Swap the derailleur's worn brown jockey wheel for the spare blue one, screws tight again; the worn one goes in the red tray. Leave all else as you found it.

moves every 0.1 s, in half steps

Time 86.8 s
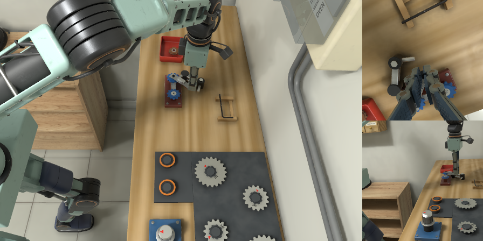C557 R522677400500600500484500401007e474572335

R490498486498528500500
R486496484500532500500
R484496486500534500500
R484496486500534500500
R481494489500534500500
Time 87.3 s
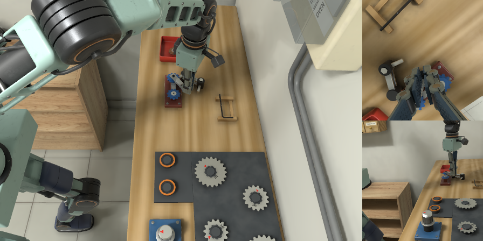C557 R519676396500600500459500409007e471566333

R482494487500532500500
R483494489500530500500
R483498491500528502500
R485498494498526502500
R489500494498520500500
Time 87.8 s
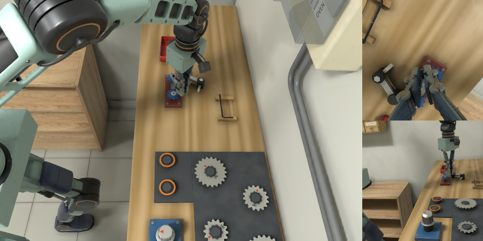C557 R514675393500600500432500426007e467561333

R492500497500514500500
hold
R498500498
hold
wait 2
R500502500
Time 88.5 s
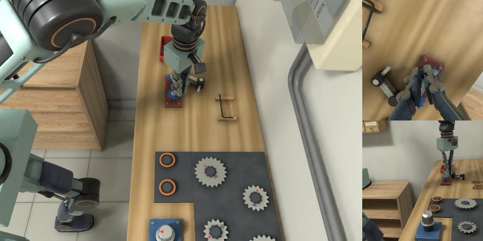C557 R513675393500600500428500431007e466560333

hold
R500504500
R500504500
R500500500
hold
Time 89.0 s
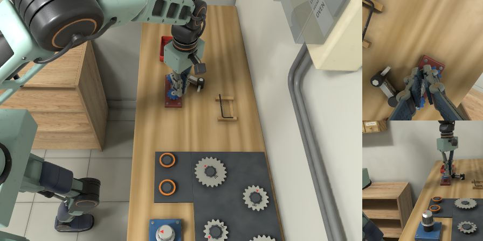C557 R513675393500600500428500431007e466560333

hold
hold
hold
hold
hold
R500500498
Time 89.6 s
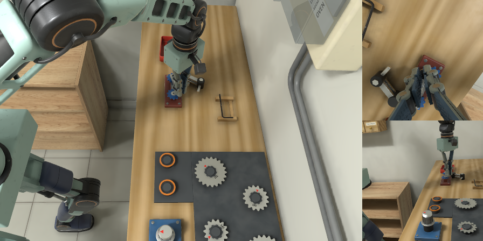C557 R513675393500600500428500431007e466560333

R503500494500498500500
hold
hold
hold
hold
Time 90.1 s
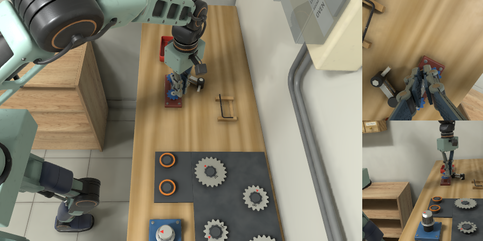C557 R513675393500600500429500430006e466560333

R498500498500502500500
hold
R498498498498504500500
R498498498498504500500
R496498497500504500500
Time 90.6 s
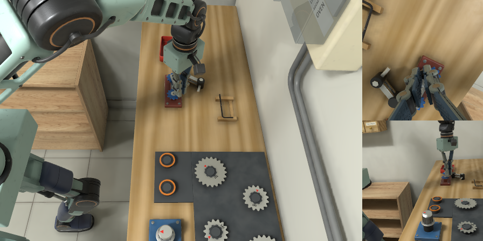C557 R513675392500600500427500432006e466560333

hold
R498500498500502500500
R500500498498502500500
hold
hold
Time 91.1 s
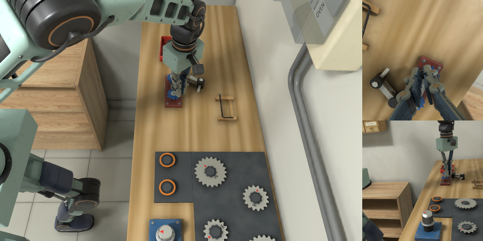C557 R512675392500600500425500433006e465559333

hold
R498500500500504500500
R494500501500508500500
R492498503500510500500
R492498503500512500500
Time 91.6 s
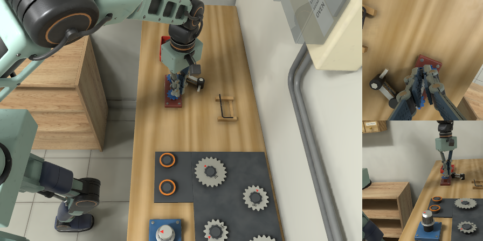C557 R511675392500600500421500438006e465559333

R492500501500512500500
R492500501500512500500
R492500501500512500500
R492500499500510500500
R496500499500506500500
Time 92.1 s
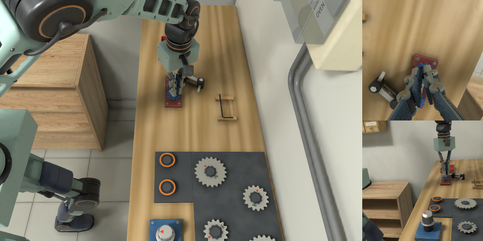C557 R509675392500600500415500447006e463557334

hold
R500500500
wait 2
R500502500
R500506500
R500508500
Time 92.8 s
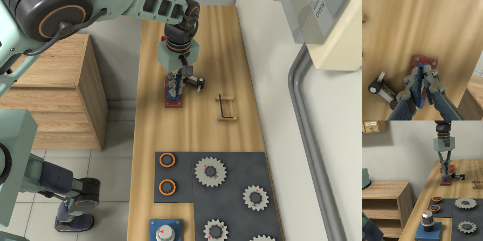C557 R509675392500600500415500447006e463557334

R500506500
R500506500
R500500500
hold
hold
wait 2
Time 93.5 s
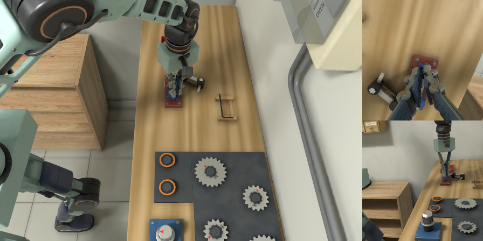C557 R509676392500600500415500447006e463557334

hold
R498500498500530500500
R496500497500558500500
R496500499500568500500
R496500499498570500500
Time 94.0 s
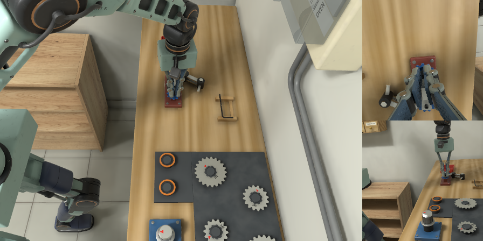C557 R508676392500600500401500486006e461556336

R494500501498578500500
R494500501500586500500
R493500503500590500500
R493500503500592500500
R495500505500592500500
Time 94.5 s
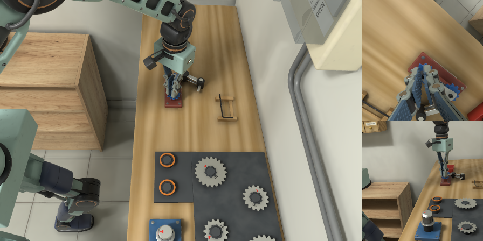C557 R506676392500600500422500563006e456553343

R495500505502586500510
R497500504502554500506
R500500502500518500500
hold
R500500500500492500500
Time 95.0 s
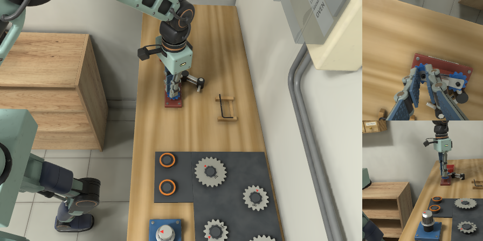C557 R506676393500600500447500585012e453552346

R502500498500452500500
R505502495500412500500
R507502493500394500500
R507500495500390500500
R508500499500388500500
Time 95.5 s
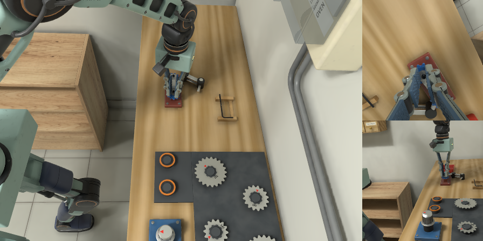C557 R507676392500600500401500515012e458554340

R508502499500390500500
R508502501500390500500
R508500503500390500500
R505500505500390500500
R505500505500396500500
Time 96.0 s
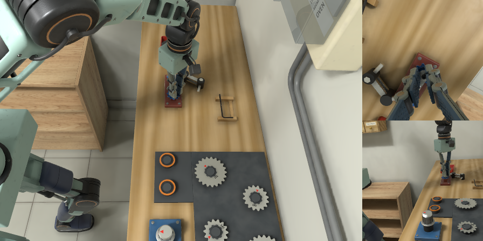C557 R509676393500600500437500422012e465559333

R504502503500436500500
R500502502500478500500
R500500500
hold
R500500500500502500487
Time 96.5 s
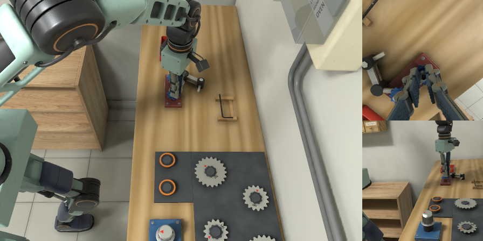C557 R510676393500600500453500412012e467560332

hold
R500500500
hold
R500500498500508500500
R496500497500546500500
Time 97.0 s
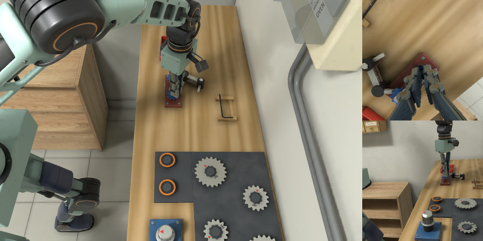C557 R510676393500600500447500415007e466560332

R495500495500588498500
R493498495500608500500
R492498497500612500500
R492498499500612500500
R492498501500612500500
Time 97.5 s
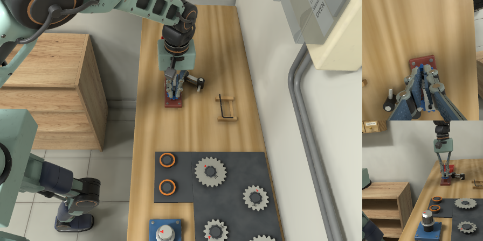C557 R508677392500600500400500501007e460555338

R492498503500614502500
R493498503500612502500
R493498505500614500500
R495498507500606500510
R497498506502564500506
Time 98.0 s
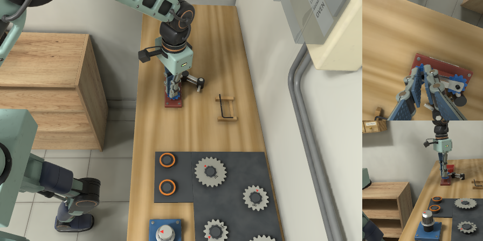C557 R506676393500600500447500585011e453553346

R500498502500522500500
R500500498500504500500
R500502498500492500500
R501502496500452500500
R503500494500408500500
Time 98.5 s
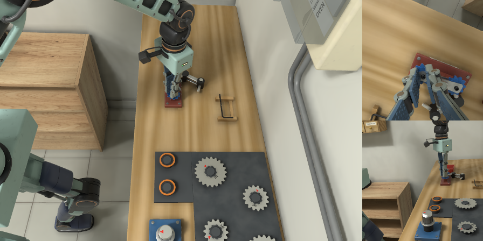C557 R506676393500600500431500572013e454553345

R507500495500390500500
R509500495500384500500
R508500497500384500500
R508500499500386498500
R508502501500386500500e529518470
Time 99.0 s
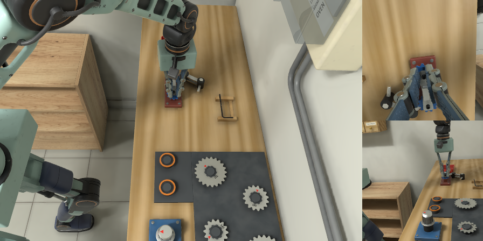C557 R508676392500600500404500473013e460555337

R508502503498386500500e531522470
R507502505500386500500
R503500505500394500487
R502500502500432500500
R502500502
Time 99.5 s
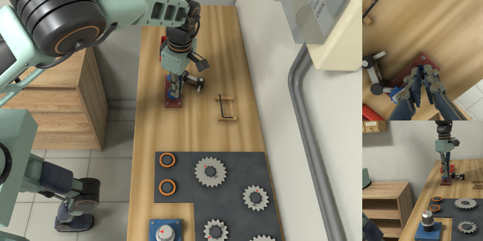C557 R510676393500600500456500410007e467561331

hold
R498500498500508500500
R497500495500548500500
R495500495500592500500
R493500495500612500500
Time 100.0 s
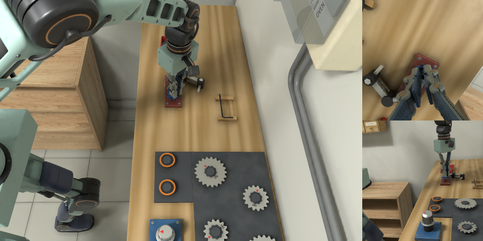C557 R509676392500600501421501439007e465559333

R492500497500614500500
R492500499500614502500
R492498501500614502500
R492498503500614500500
R492498503500614500500
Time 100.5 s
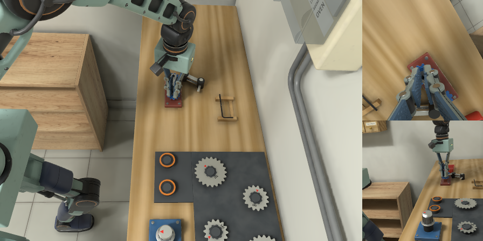C557 R507677392501600500409500542007e457554341

R493498505500614502500
R495498507500606502510
R497498506500566500506
R500498502500524500500
R500500498500504500500
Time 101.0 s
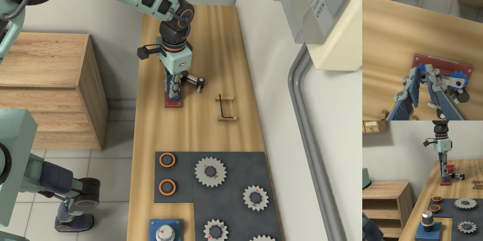C557 R506676393500600500451500587013e453552347

R500502498500492500500
R502500498500452500500
R505500495500408500500
R507502493500388500500
R507502495500386500500
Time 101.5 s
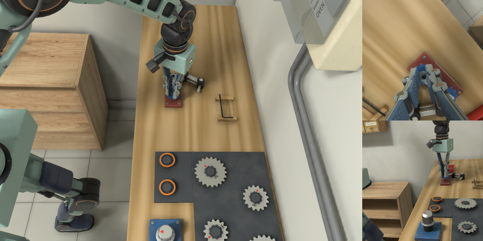C557 R507677392500600500407500537013e456554342

R508500499500386500500
R508500499500386500500
R508500501500386500500
R508500503500386500500
R505500505500386500500
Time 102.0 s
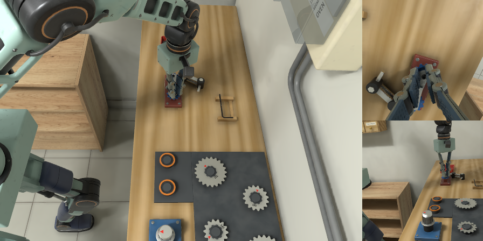C557 R509676393500600500424500435013e463558334

R505500505500392500487
R504500503500434500500
R500502500500476500500
hold
R498500498500510500500
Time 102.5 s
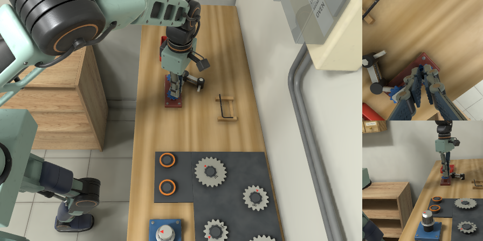C557 R510676393500600500456500410007e467560331

R497500495500550500500
R495500495500592500500
R493500495500610500500
R492500497500614500500
R492500499500614502500
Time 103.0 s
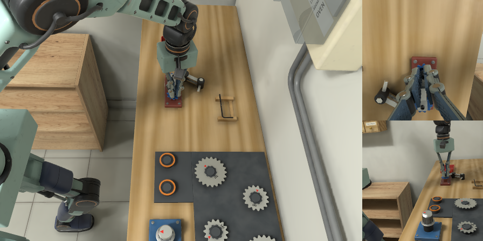C557 R508676392500600501402501478007e461556336

R492500501500614502500
R492500503500614500500
R491500505500614500500
R493500507500614502500
R495500507500606502510
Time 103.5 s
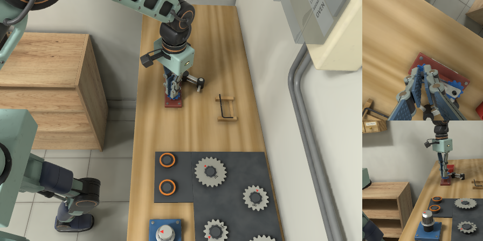C557 R506676392500600500427500568007e454553344

R497500506500568500506
R500500502
hold
R502500498502492500500
R503500496500452500500
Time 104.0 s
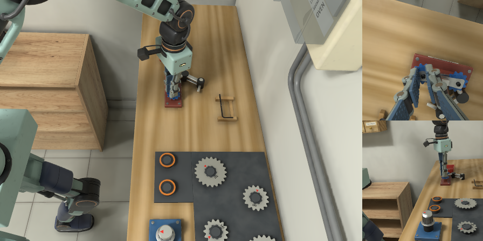C557 R506676393500600500445500583013e453552347

R505500495500408500500
R507500495500388500500e528510464
R507500495500388500500
R508500497500386500500
R508502499500386500500
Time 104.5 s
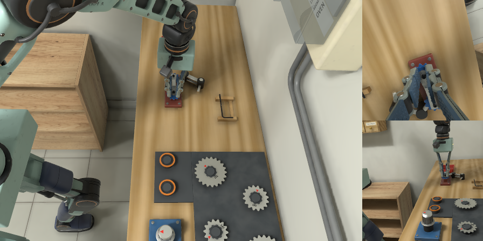C557 R508676392500600500400500494013e459555338

R508502501500386500500
R508500503500386500500
R505500505500386498500
R505500505500394498500
R502500502500434500500
